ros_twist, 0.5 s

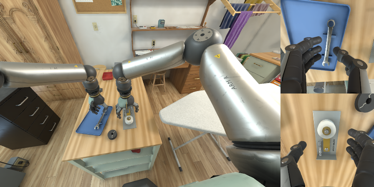R 529 -13 103, 0 0 -100, -6 100 0, 95, tips 0 -59 146, 23 53 147, 0 54 147, -23 54 147. L 604 171 73, 1 4 -100, -30 -95 -5, 25, tips 0 23 145, 23 -21 146, 0 -21 147, -23 -21 147. Base. Head -11 42. Camera 138 -16 606, 73 -15 -67, -20 -98 0

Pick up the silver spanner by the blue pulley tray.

right_twist: {linear: {x: 0.021, y: 0.003, z: -0.007}, angular: {x: 0.00, y: -0.02, z: 1.43}}
right_gripper: {position: 0.060}
right_thumb: {thumb_x: 0.000, thumb_y: 0.024, thumb_z: 0.000}
right_index: {index_x: 0.000, index_y: -0.035, index_z: 0.000}
right_middle: {middle_x: 0.000, middle_y: -0.035, middle_z: 0.000}
right_ring: {ring_x: 0.000, ring_y: -0.035, ring_z: 0.000}
left_twist: {linear: {x: 0.000, y: 0.000, z: 0.000}, angular: {x: 0.00, y: 0.00, z: 0.00}}
left_gripper: {position: 0.026}
left_thumb: {thumb_x: 0.000, thumb_y: 0.000, thumb_z: 0.000}
left_index: {index_x: 0.000, index_y: 0.000, index_z: 0.000}
left_middle: {middle_x: 0.000, middle_y: 0.000, middle_z: 0.000}
left_ring: {ring_x: 0.000, ring_y: 0.000, ring_z: 0.000}
cmd_vel: {linear: {x: 0.000, y: 0.000}, angular: {z: 0.000}}
head: {pan: 0.00, tilt: 0.00}
